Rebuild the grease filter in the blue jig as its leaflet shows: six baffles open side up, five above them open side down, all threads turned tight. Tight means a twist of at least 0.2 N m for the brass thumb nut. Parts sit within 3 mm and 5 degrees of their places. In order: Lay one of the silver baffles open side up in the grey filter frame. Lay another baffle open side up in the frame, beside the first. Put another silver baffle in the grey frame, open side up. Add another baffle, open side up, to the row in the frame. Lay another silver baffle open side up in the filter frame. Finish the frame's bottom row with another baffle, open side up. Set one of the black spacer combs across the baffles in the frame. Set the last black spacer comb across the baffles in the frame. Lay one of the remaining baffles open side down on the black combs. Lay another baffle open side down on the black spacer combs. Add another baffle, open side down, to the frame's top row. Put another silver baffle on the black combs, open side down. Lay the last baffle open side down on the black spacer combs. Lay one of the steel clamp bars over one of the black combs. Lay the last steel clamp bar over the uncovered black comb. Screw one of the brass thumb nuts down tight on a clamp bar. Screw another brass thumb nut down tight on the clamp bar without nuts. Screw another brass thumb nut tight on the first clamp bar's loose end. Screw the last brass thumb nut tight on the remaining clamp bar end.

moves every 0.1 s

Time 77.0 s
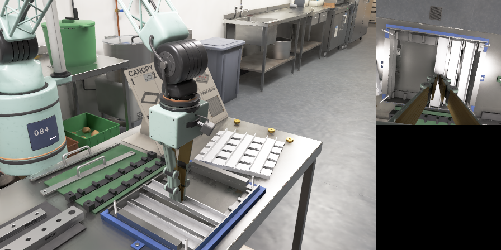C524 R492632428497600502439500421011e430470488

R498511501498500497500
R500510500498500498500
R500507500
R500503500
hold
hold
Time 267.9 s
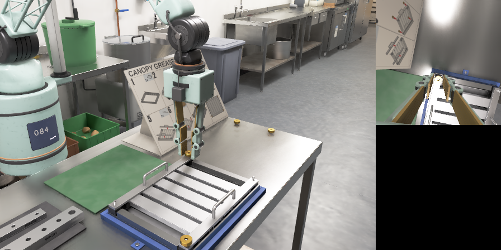C524 R500625476500600500588500452032e434452517

R500500499500458500500
R499500499500458500500
R499500500500457500500
R500500500500457500500
R501500500500458500500
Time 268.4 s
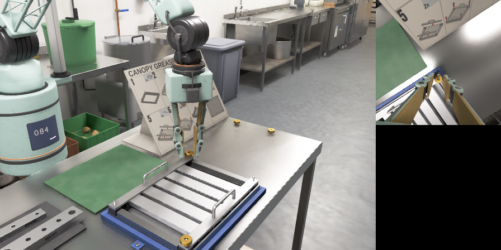C524 R500625476500600500596500527032e434452517

R500500500500458500500
R500500500500465500500
R500500500500481500500
hold
hold
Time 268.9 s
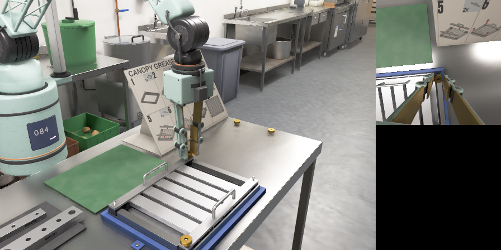C524 R500625476500600500578500563032e434452517

R500500500500502500484
R500500500500506500500
R500500500500519500500
R500500500500534500500
R500500500500542500500
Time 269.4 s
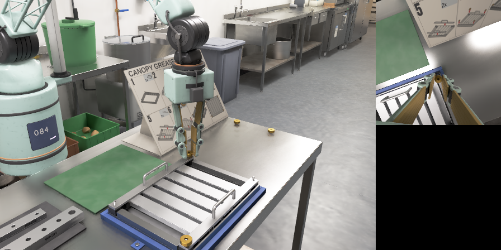C524 R500625476500600500594500533024e434452517

R500500500500543500500
R500500500500543500500
R500500500500543500500
R500500500500543500500
R500500500500542500500
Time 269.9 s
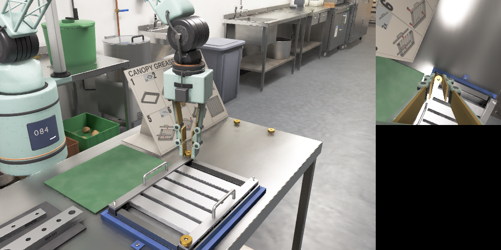C524 R500625476500600500590500456024e434452517

R500500500500542500500
R500500500500543500500
R500500500500543500500
R501500500500542500500
R501500500500542500500
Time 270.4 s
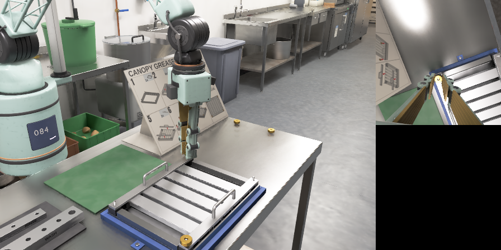C524 R500625476500600500534500406024e434452517

R501500500500543500500
R501500500500543499500
R501500500500543499500
R501500500500542500500
R501500500500542500500
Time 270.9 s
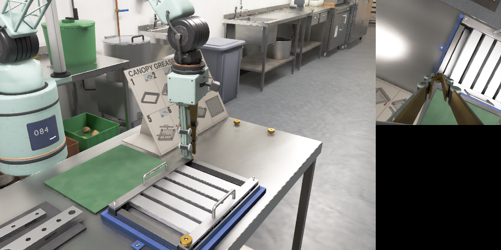C524 R500625476499600500458500409024e434452517

R501500499500543500500
R500500499500543499500
R501500499500542500500
R501500500500542500500
R501500500500543500500
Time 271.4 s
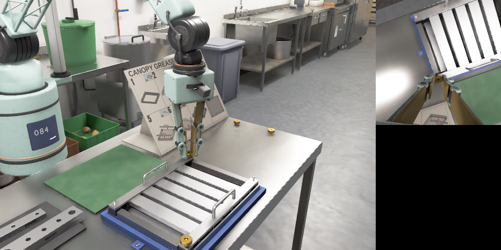C524 R500625476500600500406500465024e434452517

R500500499500543500500
R500500499500543500500
R500500499499542500500
R500499499499542500500
R500499499500543500500
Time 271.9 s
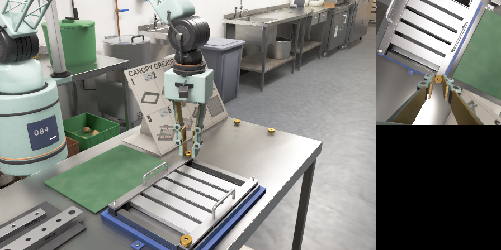C524 R500625476499600499409500541024e434452517

R500499499501543499500
R500499499500543499500
R500499499499542500500
R500499499499542501500
R500499500500542500500
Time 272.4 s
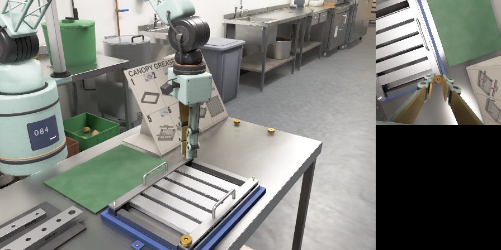C524 R500625476499600500464500593024e434452517

R500499500500543499500
R500499500500543499500
R500499500500543500500
R500499500500537501500
R500499500500522500500
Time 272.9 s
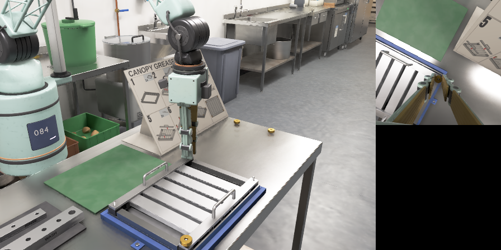C524 R500625476500600500534500594024e434452517

hold
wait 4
R500498500
hold
hold
R500498500500499500510
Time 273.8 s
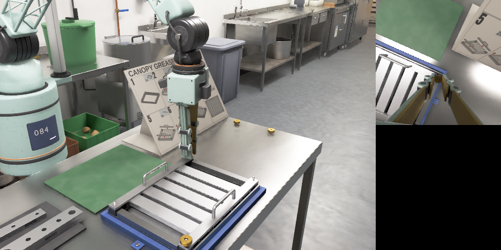C524 R500625476500600500536500593024e434452517

R500498500500495500508
R500498500500481500500
R500500500500467500500
R500501500500459501500
R499500500500457501500
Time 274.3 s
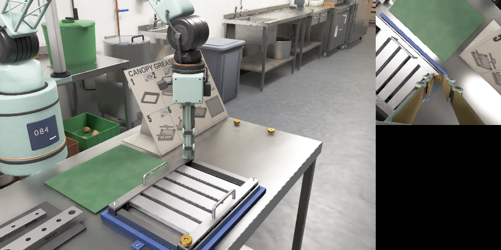C524 R500625476500600500496500600032e434452517

R500500500500457500500
R500500500500457500500
R500500500500457500500
R500501500500458500500
R500500500500458500500
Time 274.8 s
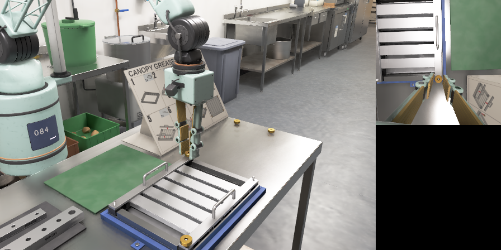C524 R500625476500600500427500568032e434452517

R500500500500457500500
R500500500500457500500
R500500500500458500500
R500500500500458501500
R500500500500457501500
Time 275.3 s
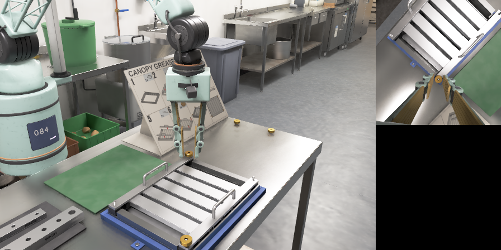C524 R500625476500600500400500505032e434452517

R500500500500457500500
R500500500500458500500
R500500500500458500500
R500500500500457500500
R500500500500457500500
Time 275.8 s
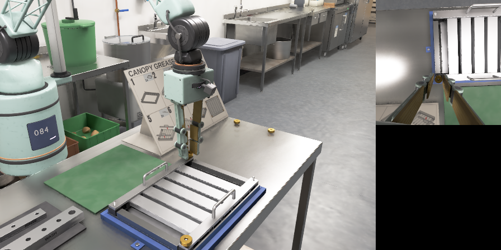C524 R500625476500600500431500427032e434452517

R500500500500458500500
R500500500500458500500
R500500500500458500500
R500500500500458500500
R500500500500457500500
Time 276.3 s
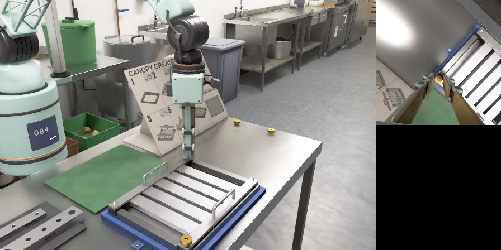C524 R500625476500600500502500400032e434452517

R500500500500457500500
R500500500500457500500
R500500500500458500500
R500500500500458500500
R500500500500458500500
